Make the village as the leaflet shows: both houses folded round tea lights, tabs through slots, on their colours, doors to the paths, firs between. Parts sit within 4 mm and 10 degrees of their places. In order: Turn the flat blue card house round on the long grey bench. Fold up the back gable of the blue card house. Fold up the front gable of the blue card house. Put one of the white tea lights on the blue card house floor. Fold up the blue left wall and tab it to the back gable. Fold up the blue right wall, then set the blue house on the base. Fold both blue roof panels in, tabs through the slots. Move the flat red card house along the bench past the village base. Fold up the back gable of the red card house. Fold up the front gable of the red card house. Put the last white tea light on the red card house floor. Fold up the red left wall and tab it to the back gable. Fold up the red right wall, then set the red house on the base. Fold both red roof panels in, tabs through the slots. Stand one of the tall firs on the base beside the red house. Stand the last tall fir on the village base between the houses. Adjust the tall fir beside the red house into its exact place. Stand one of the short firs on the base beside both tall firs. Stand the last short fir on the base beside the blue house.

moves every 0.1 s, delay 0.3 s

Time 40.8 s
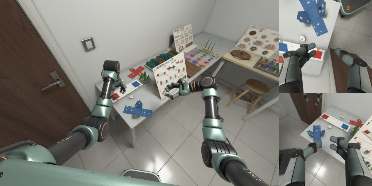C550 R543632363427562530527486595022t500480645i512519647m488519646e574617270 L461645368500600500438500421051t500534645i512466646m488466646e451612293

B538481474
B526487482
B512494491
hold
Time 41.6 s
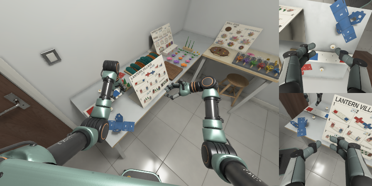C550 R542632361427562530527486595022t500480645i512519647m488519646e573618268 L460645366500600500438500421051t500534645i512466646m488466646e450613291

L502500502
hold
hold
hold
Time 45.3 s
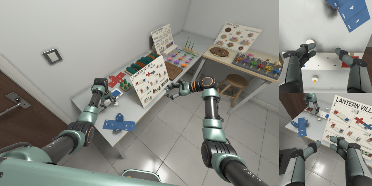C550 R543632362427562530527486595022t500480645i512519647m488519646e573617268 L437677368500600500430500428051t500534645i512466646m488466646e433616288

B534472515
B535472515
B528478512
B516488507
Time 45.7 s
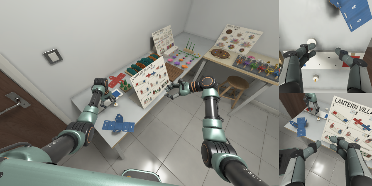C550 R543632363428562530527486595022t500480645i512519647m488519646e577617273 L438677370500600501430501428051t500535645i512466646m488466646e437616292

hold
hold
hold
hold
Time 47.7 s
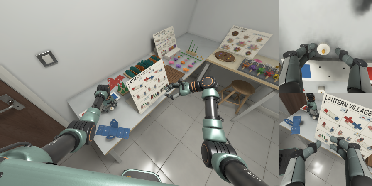C550 R543632362427562530527486595022t500480645i512519647m488519646e573617268 L438693368500600500430500428051t500535645i512466646m488466646e436614290

Lt500488500i500512500m500512500
hold
Lt500489500i500511500m500511500
Lt500497500i500502500m500502500
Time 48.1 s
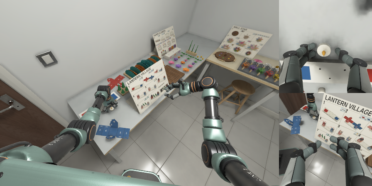C550 R543632362427562530527486595022t500480645i512519647m488519646e573617268 L438693368500600500430500428044t500531645i512470646m488470646e435614290

Lt500494498i500504499m500504499
Lt500490496i500506498m500506498
Li500507498m500507498
Lt500490497i500509498m500509498
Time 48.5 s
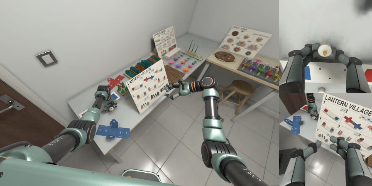C550 R543632362427562530527486595022t500480645i512519647m488519646e573617268 L438693368500600500430500428030t500523646i512477647m488477646e435614290

hold
hold
L500496499
L500491499
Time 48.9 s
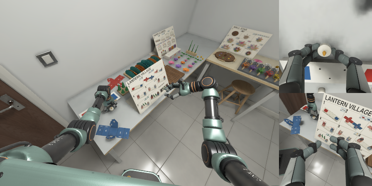C550 R543632362427562530527486595022t500480645i512519647m488519646e573617268 L438693368500600500430500428028t500522645i512477646m488478646e435614290

L500478499
L501466497500501500500
L503461489500506500500
L506465479499511500500
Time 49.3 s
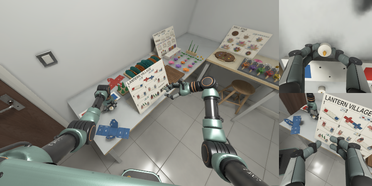C550 R543632362427562530527486595022t500480645i512519647m488519646e573617268 L438689368500600500430500428027t500522645i512478646m488478646e435615289

L510471467499517500500
L513475457499523500500
L514479452500526500500
L514481450500527500500
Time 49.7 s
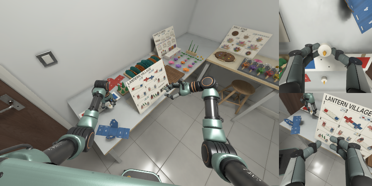C550 R543632362427562529527487595022t500480645i512519647m488519646e573617268 L440675360500600500420500439027t500522645i512478646m488478646e434621280

L511488449499528500500
L508495448499530500500
L504502447499530500500
L502506451499528500500
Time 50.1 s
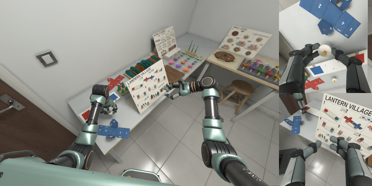C550 R543632362427562530527486595022t500480645i512519647m488519646e573617269 L446667340500600501403500474027t500522645i512478646m488478646e436628263

L501505468499518500500
L500501488
L500500499
hold
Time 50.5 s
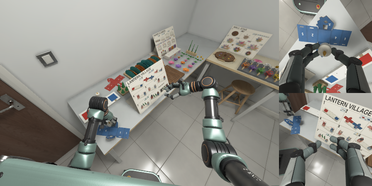C550 R543632362427562530527486595022t500480645i512519647m488519646e573617269 L447669322500600501401500511027t500522645i512478646m488478646e436631246

hold
L500499498500500500500
L500507498500501500500
L502521498
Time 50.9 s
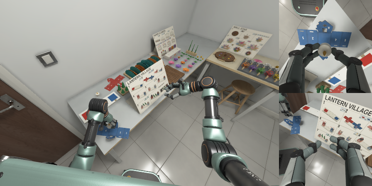C550 R543632362427562530527487595022t500480645i512519647m488519646e573617269 L447669322500600500401500511027t500522645i512478646m488478646e436631245

L503532498
L502534498
L500533499
L500532499
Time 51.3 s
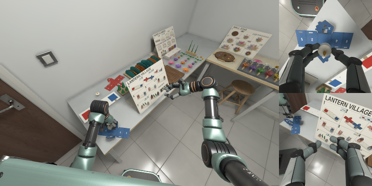C550 R543632362427562530527486595022t500480645i512519647m488519646e573617269 L448677322500600500401500512027t500522645i512478646m488478646e438631244

L500526499
L500517499
L499508499t500495499i500504499m500504499
Lt500499500i500501500m500501500
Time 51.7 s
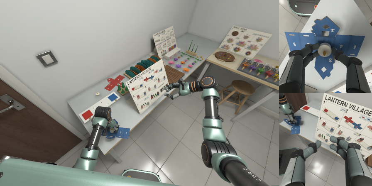C550 R543632362427562530527486595022t500480645i512519647m488519646e573617269 L448690321500600499401500512027t500522645i512478646m488478646e438631242

L500500499t500501500i500498500m500498500
Lt500502500i500497500m500497500
Lt500504500i500496500m500496500
Lt500509500i500492500m500492500
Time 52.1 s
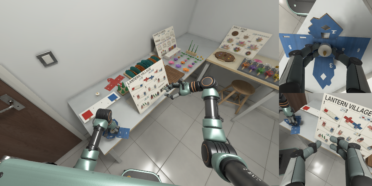C550 R543632362427562530527486595022t500480645i512519647m488519646e573617269 L448693321500600500401500512030t500524646i512477647m488477647e438631242

hold
Li500495500
hold
hold
